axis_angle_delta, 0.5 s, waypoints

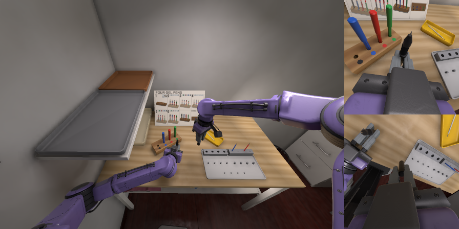R 524 -116 994, 0 0 -100, 66 -75 0, 16. L 545 3 872, 84 -21 -50, -25 -97 0, 11. Base. Camera 134 5 1492, 76 5 -65, 7 -100 0

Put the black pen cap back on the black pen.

right position: 2.0 10.8 2.8; rotation: 0.00 0.00 1.00 38.5; gripper: 0.0
left position: 0.0 0.0 0.0; rotation: -0.74 0.63 -0.25 0.1; gripper: 0.0
base: 0.0 0.0 0.0
